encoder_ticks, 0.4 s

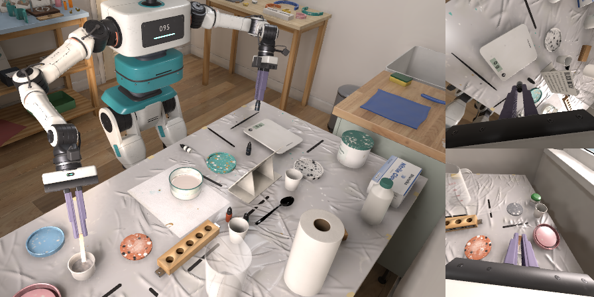R joints 54 70 -54 69 -119 47 21, 616 -638 138, 63 -27 -72, -33 -94 7, 9. L joints 65 62 -56 112 -93 80 -69, 481 225 186, 25 -35 -90, 86 -34 37, 14. Torso joints 338. Base. Camera 1277 -854 903, -54 60 -60, 70 71 8
2665,2843,1437,2834,692,2586,2281,9,2789,2755,1410,3320,994,2957,1268,14,338,0,0,2048

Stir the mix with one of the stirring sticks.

2704,2784,1443,2741,700,2592,2217,6,2789,2756,1410,3323,993,2957,1271,10,338,0,0,2048
